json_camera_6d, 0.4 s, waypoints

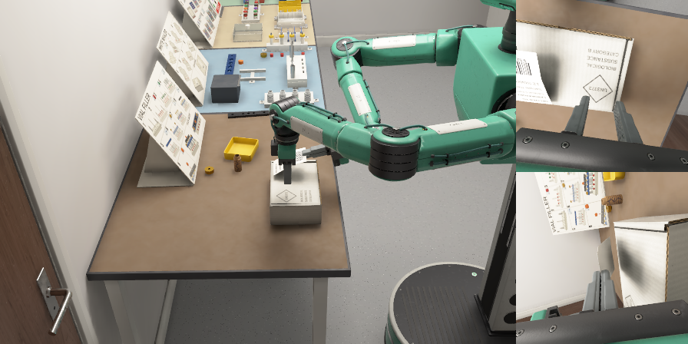R 149 -56 1684, -95 22 21, 30 77 56, 0. L 86 10 1574, 5 81 58, -6 58 -81, 36. Base. Camera 1075, -5 -81 -58
{"right": {"position": [0.149, -0.056, 1.684], "rotation": [0.035, -0.599, 0.800, 0.302, 0.769, 0.563], "gripper": 0.000}, "left": {"position": [0.086, 0.010, 1.574], "rotation": [0.997, -0.003, -0.079, -0.063, 0.582, -0.810], "gripper": 0.036}, "base": [0.000, 0.000, 0.000]}

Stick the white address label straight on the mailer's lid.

{"right": {"position": [0.154, -0.037, 1.660], "rotation": [0.032, -0.599, 0.800, 0.303, 0.769, 0.563], "gripper": 0.000}, "left": {"position": [0.086, 0.010, 1.574], "rotation": [0.997, -0.002, -0.079, -0.063, 0.582, -0.811], "gripper": 0.036}, "base": [0.000, 0.000, 0.000]}
